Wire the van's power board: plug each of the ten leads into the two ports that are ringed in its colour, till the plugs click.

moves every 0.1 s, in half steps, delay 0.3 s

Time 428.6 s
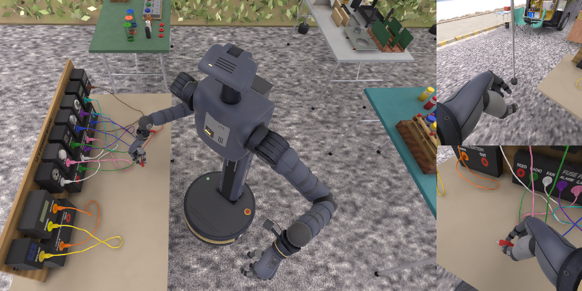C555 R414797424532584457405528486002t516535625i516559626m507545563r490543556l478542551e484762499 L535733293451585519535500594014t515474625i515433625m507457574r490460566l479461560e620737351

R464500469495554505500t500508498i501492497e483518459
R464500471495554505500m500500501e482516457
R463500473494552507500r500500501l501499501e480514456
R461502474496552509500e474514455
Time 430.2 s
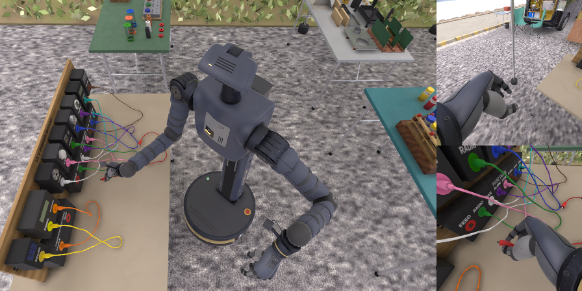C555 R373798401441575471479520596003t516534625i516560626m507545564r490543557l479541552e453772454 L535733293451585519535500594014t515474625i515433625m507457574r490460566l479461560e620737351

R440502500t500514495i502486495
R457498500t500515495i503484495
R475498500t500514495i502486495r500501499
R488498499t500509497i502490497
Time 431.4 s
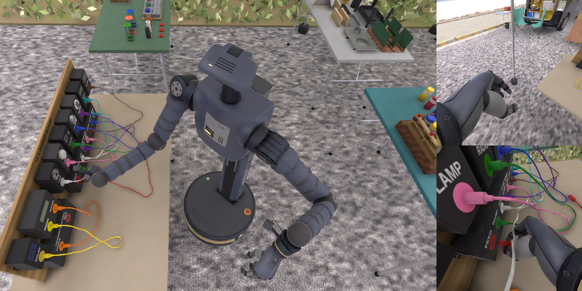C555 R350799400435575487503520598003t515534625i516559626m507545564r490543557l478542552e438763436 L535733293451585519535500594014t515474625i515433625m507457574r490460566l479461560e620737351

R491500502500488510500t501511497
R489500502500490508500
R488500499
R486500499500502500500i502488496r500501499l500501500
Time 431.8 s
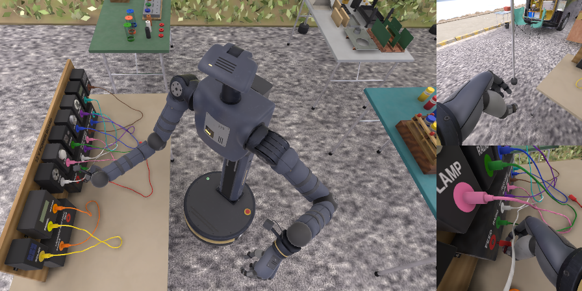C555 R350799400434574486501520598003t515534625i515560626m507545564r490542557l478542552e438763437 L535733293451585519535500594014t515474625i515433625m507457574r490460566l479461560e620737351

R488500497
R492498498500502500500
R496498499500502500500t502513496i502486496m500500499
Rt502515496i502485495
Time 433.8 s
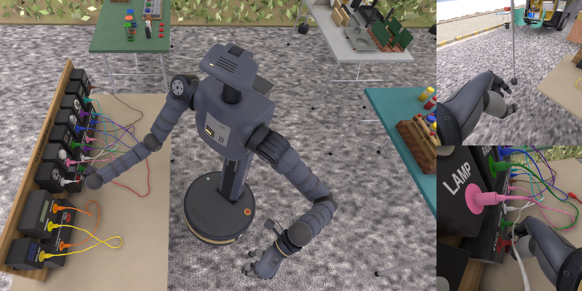C555 R345799400433573493510519598000t509539623i516561627m507545563r490543556l478542551e433758431 L536733293450585518535500594014t515474625i515433625m507457574r490460566l479461560e620737351

hold
hold
R478500489
R478500487500500502500
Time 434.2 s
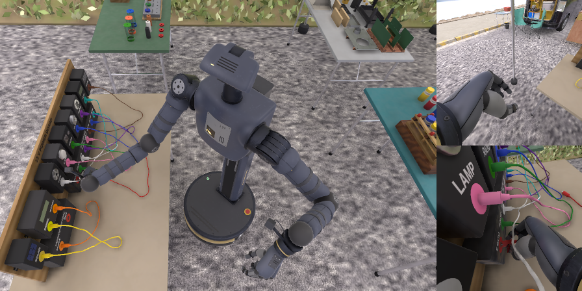C555 R344799399434575497517518597000t507542622i516563627m507545563r490543556l478542551e431755427 L537733294450585518535500594014t515474625i515433625m507457574r490460566l479461560e620737351

R477500486500502502500
R477500486
R476500488
hold
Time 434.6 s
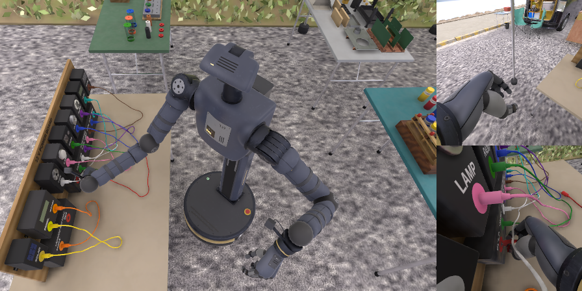C555 R344799399434575499518518597000t507543622i516564627m507545563r490543556l478542551e430755426 L537733294450585518535500594014t515474625i515433625m507457574r490460566l479461560e620737351

hold
R485500494498498501500t510514495i505469488m500500501l500500501
R492502498t509502499i503481493m500498503r500498503l501499504
R496504499500498500500t507489502i501495497m499497507r500498507l501498506
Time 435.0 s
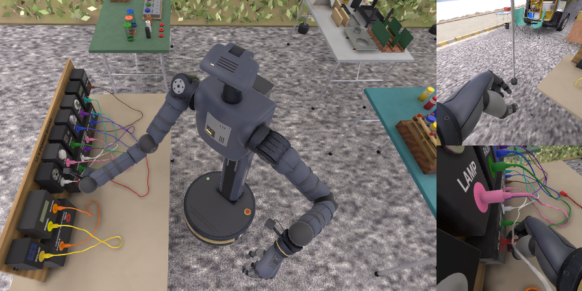C555 R344799399434575499519518596000t507544621i515566627m507545563r490543556l478542551e430753425 L537733294450585518535500594014t515474625i515433625m507457574r490460566l479461560e620737351

R500502500t506486502i500501498m499499510r500498508l501498507
R500500502t507486502 L496500499
R501502504501496504500t505489502r500499503l500499503
R513502505500488510500t503495501
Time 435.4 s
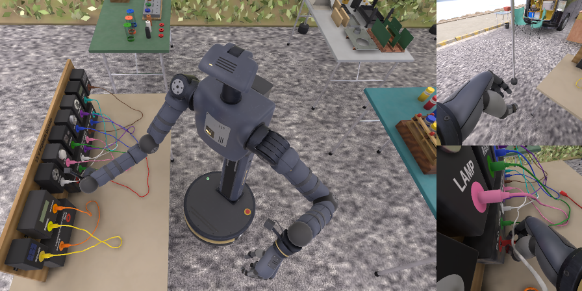C555 R345799399434575499519518596000t509540622i516564626m507543566r490541559l479541554e431755426 L536733293450585518535500594014t515474625i515433625m507457574r490460566l479461560e620737351

R525502506499478514500t500500501r500500501
R533502508498472518500t499504499
R531502507499470520500t499508498i501496499m500500499l500500499
R524504504499478514500t499501499i500499500m500500501l501500500
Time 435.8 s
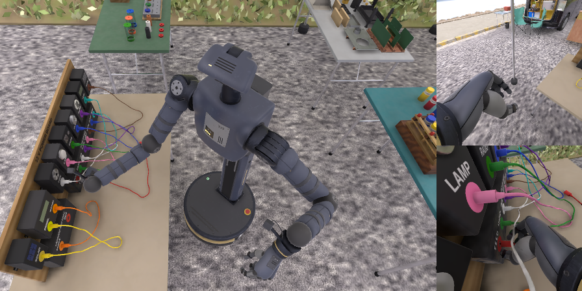C555 R346799399431572495512519597014t516525625i515566625m506543574r490540565l479539559e433758429 L536733293451585519535500594014t515474625i515433625m507457574r490460566l479461560e620737351

R512502501500488508500
R504500499t500497501l500500501
Rt500499501
hold
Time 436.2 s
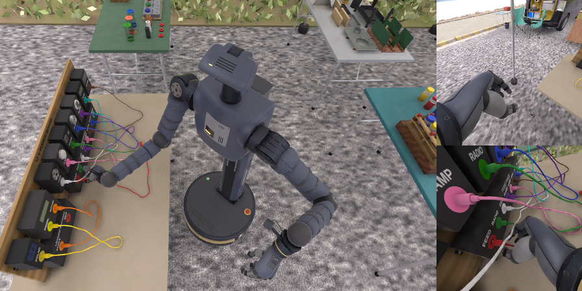C555 R352799400425564481492520598008t515530623i515565625m506543574r490540566l479539559e442766442 L536733293451585519535500594014t515474625i515433625m507457574r490460566l479461560e620737351

hold
R496504501t500503500i500497500e493498504
R494508501t500506499i500496499m500501499l501500499
R494506501t500504500i500498500m500501500l501500500
R496504499t500504500i500497500
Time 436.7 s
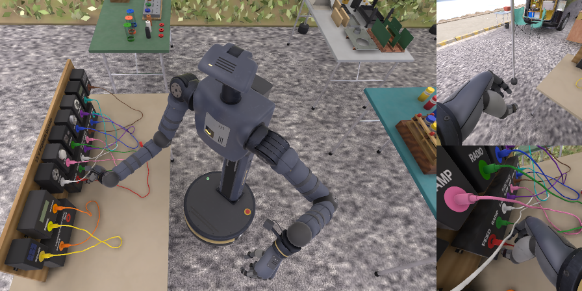C555 R352799400425563481491520598011t515528625i515565625m506543574r490541566l478539560e443767443 L536733293451585519535500594014t515474625i515433625m507457574r490460566l479461560e620737351

Rt500503500i500498501m500500501 L500500500
Rt500504500i500497500
R496498501i501496500
R492496500t500507498i501492498m500500499l500500499
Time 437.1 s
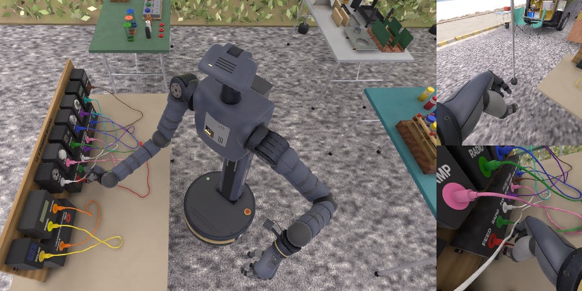C555 R351801400425563481491520598005t515533624i515563625m506544574r490541566l479539560e442767443 L536733293451585519535500594014t515474625i515433625m507457574r490460566l479461560e620737351

R490496500t502517494i503483494m500500497r500500497l500500498
R488496499t502516494l500500497
R484494498t502508497i502491497m500500497
R480494497t502504499i501495499m500500497r500500498l500501498
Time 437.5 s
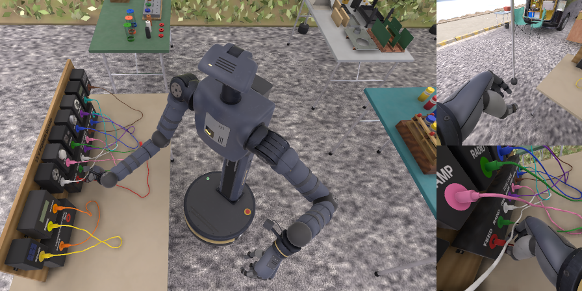C555 R350800400425563481491520598000t514538624i516558625m506544574r490541566l479539559e441766443 L536733293451585519535500594014t515474625i515433625m507457574r490460566l479461560e620737351

R471496493
R462496489i501494498m500500499
R452492485
R448492484
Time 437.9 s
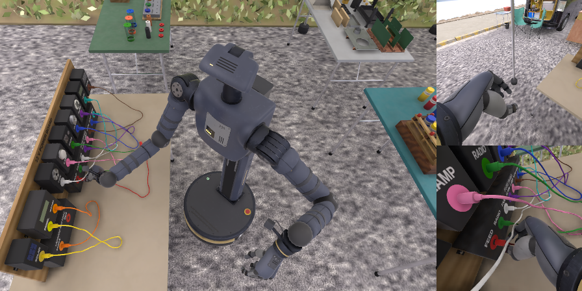C555 R349800400425564481492519598000t513539623i516559625m506544570r490540562l479539556e441766442 L536733293450585519535500594014t515474625i515433625m507457574r490460566l479461560e620737351

R457500490
hold
hold
R462504495
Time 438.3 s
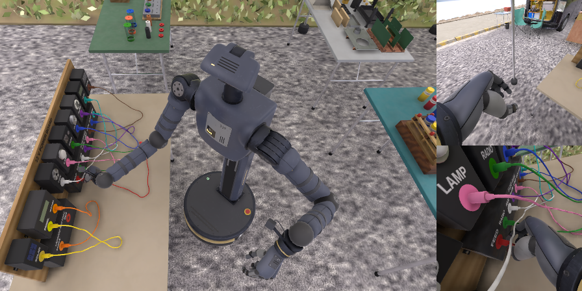C555 R346798399426564482493519598000t506541622i515562626m506544570r490540562l479540556e438764439 L537733293450585518535500594014t515474625i515433625m507457574r490460566l479461560e620737351

R466504496
R482506500 L479502501
R499508504t510502501m500500501r500500501l500500501 L468506505500498500500
R509510506t509499501i501493498 L443516505501496502500
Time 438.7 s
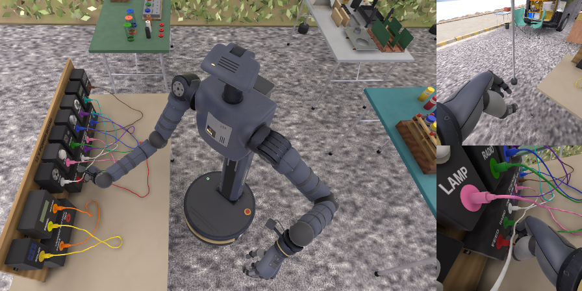C555 R346798399426565482492519598000t505541621i515563626m506544570r490540562l479540556e438764439 L537733293450585518535500594014t515474625i515433625m507457574r490460566l479461560e620737351

R513508505t507493501i500501499m500500502r500500502l500500502 L421526502503492505500
R514506503t505489501i499506500m500500502r500500502 L407532501503492507500
Rt504490501i499508501m500500502l500500502 L400536505503492507500
Ri499506501m500500502r500500502 L396536512501492506500
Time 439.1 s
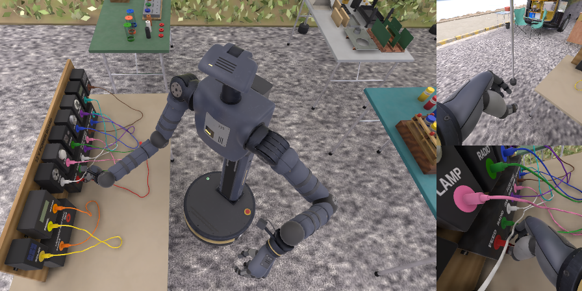C555 R348799400425563481491520598000t510537623i516560625m506544570r490540563l479540557e440765441 L528736294449584518533500594014t515474625i515433625m507457574r490460566l479461560e619737350

Ri500502500 L394534522501492506500e439526455
Rm500500502l500499501 L396534531501492506500
R502500500t499500500 L398532540501494506500
R510498500 L402528549501494506500
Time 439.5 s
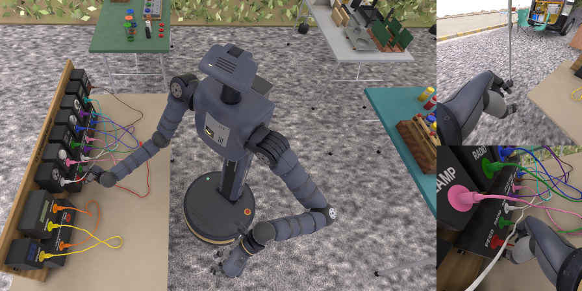C555 R349800400425563481491520598013t515527624i515567626m507544573r491540565l478540559e441766442 L507743295444581516528500596014t515474625i515433625m507457574r490460566l479461560e613735339

R524494502 L405526555501494506500
R550488504500498500500l501500500 L411524563501494506500
R577480504500496500500e543522535 L415522570501494506500
R595472506500484498500 L422516576501494506500
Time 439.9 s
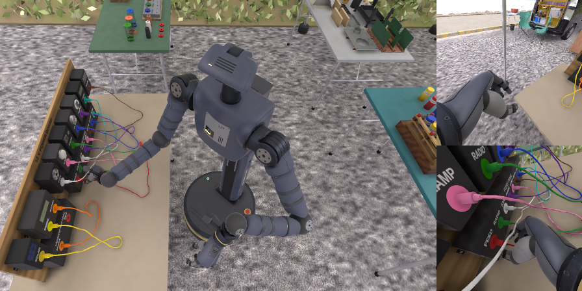C555 R351799400425563481491520598014t515526625i515567625m507544575r491540566l478539560e442766443 L486750304440579514523500597014t515474625i515433625m507457574r490460566l479461560e595747334

R599466509503472497500 L430514580501492506500
R593462514503462495500 L441510576501492506500e430536543
R585458516502456492500 L455506569501494506500e446528538
R572456519500450490500 L477500554501496504500e466518529
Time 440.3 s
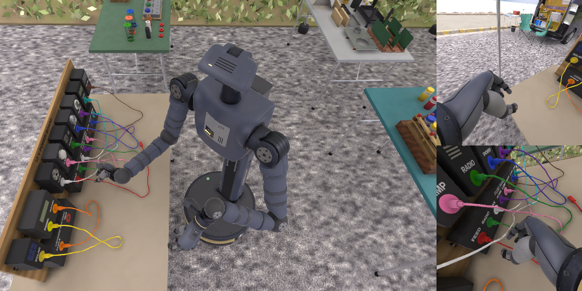C555 R365795401426564477486519597014t515526624i515567625m507544575r491540566l479539560e451771450 L470754317437576512519500598014t515474625i515433625m507457574r490460566l479461560e575760340

R561454519500448490500e507486598 L495496538
R545454517499448487500e492478595 L506494520
R531456516499446485500e479472588 L506498508
R511460513499446485500e465464580
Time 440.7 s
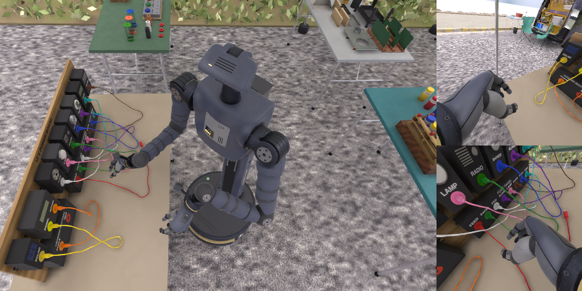C555 R385786404444568454454520586014t515526624i515567625m507544575r491540566l479539560e460772469 L459755332433573510514500599014t515474625i515433625m507457574r490460566l479461560e562766348

R494462509501444488500e450458572 L500500500
R481460510505444489500e439450568
R476456515506444493500e433440564
R475448519509446498500e438432563
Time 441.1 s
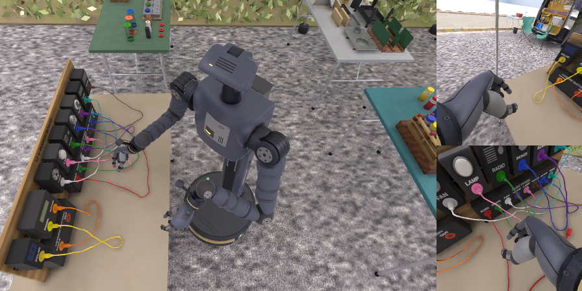C555 R392778406468572438430526566014t515526624i515567625m507544575r491540566l479539560e455767487 L460754334433573510515500599014t515474625i515433625m507457574r490460566l479461560e562766349

R478442524509446504500e446428561
R483434527508448510500
R487432528507450512500
R494428527506450516500
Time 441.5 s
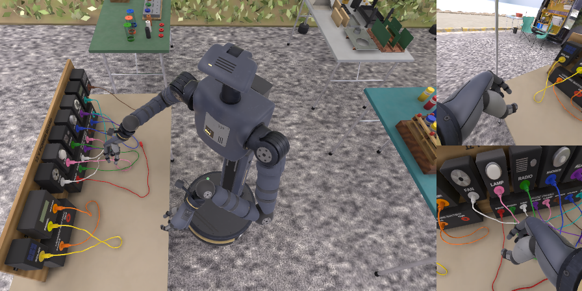C555 R388767410501577436408526530014t515526624i515567625m507544575r491540566l479539560e442754501 L460754334433574510515500599014t515474625i515433625m507457574r490460566l479461560e562766349

R498428526504450519500
R506430526501450521500
R511434523502452519500
R514442520503456515500
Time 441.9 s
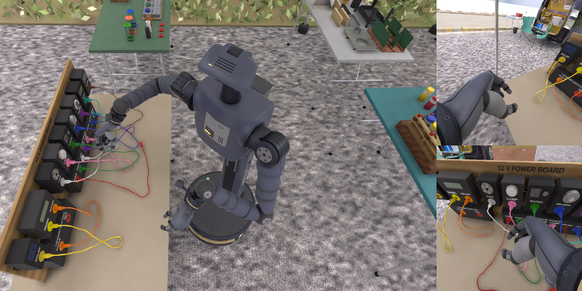C555 R386752416515581443401515495014t515526624i515567625m507544575r491540566l479539560e435740512 L460754334433574510515500599014t515474625i515433625m507457574r490460566l479461560e562766349

R511450513501462513500
R504462509500470508500
R497474505499480504500
R495484503
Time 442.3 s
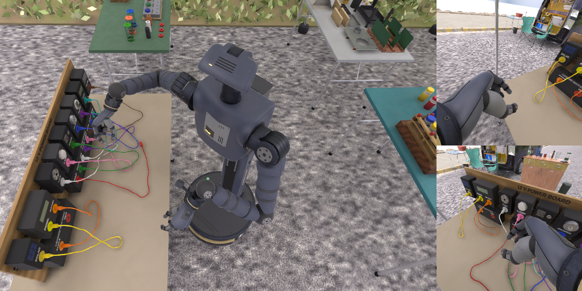C555 R388739421522584451407503463014t515526624i515567625m507544575r491540566l479539560e436734518 L460754334433574510515500599014t515474625i515433625m507457574r490460566l479461560e562766349

R496490501500498500500
hold
hold
hold
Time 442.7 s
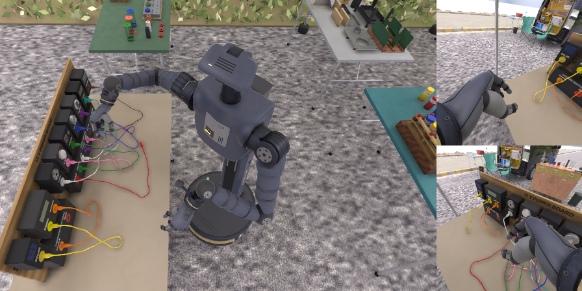C555 R388734422526585453412500452014t515526624i515567625m507544575r491540566l479539560e434732518 L460754334433574510515500599014t515474625i515433625m507457574r490460566l479461560e562766349

B500500498
B500500492
B500500482
B500500471
R499500504 B500500462
